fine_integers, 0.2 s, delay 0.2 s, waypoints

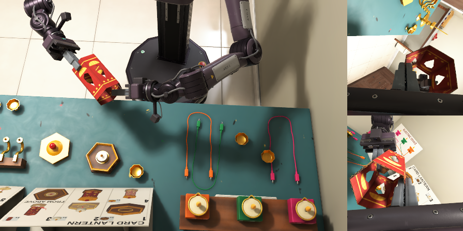R 531 -173 1085, 59 81 0, 46 -33 82, 1. L 561 -47 1016, 5 -91 -42, 49 -35 80, 1. Camera 1007 241 2035, -37 -7 -92, -24 97 2
53092,-17333,108489,12736,18045,22075,82,56067,-4654,101587,19459,5355,-2769,131

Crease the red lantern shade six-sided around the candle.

53075,-17346,108469,12575,18034,22084,2582,56053,-4685,101564,19454,5324,-2833,0
